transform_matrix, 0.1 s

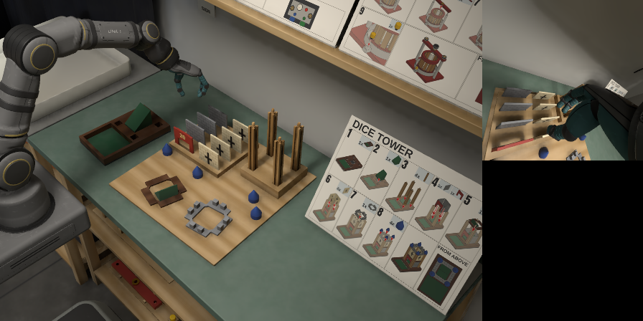R 579 -26 221, -1 0 -100, 75 -66 0, 35, tips 13 16 104, 20 63 105, 5 63 105. Base. Camera -192 -1021 1119, 51 53 -68, 72 -70 0
matrix: 0.658 0.753 -0.006 0.579 0.753 -0.658 -0.001 -0.026 -0.004 -0.004 -1.000 0.221; gripper: 0.035; thumb: 0.013 0.016 0.104; index: 0.020 0.063 0.105; middle: 0.005 0.063 0.105
base: 0.000 0.000 0.000

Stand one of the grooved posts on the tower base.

matrix: 0.369 0.930 0.002 0.596 0.930 -0.369 -0.008 -0.100 -0.007 0.005 -1.000 0.240; gripper: 0.036; thumb: 0.013 0.015 0.104; index: 0.020 0.064 0.105
